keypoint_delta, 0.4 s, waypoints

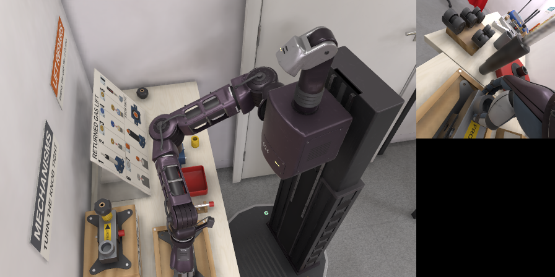R -71 1094 399, -11 97 21, 5 22 -97, 40, tips 14 16 104, 21 68 105, 6 69 105, -8 36 47, -18 35 43. Base. Camera 1190, 0 78 62, 100 1 0

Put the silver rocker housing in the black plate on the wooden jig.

R500509499500502488499497517t504543479i498476495m499476492r500500500l500500500 B500500500
